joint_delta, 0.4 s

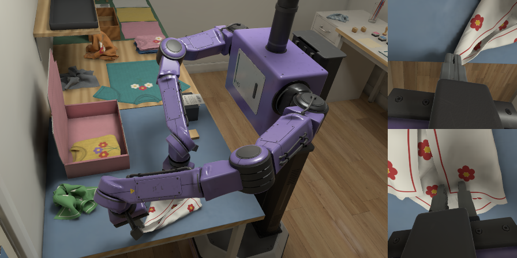R joints 92 -10 65 79 -64 -74 58, 404 140 15, 3 4 -100, 76 -65 0, 21. L joints 94 38 64 64 -31 -100 -39, 557 275 64, -30 -14 -94, -95 2 30, 1. Torso joints 728. Base. Camera 631 825 896, -28 -71 -64, -95 31 7

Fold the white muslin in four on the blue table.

R500503499500500502497493 L500499500499501499500503 B500500500
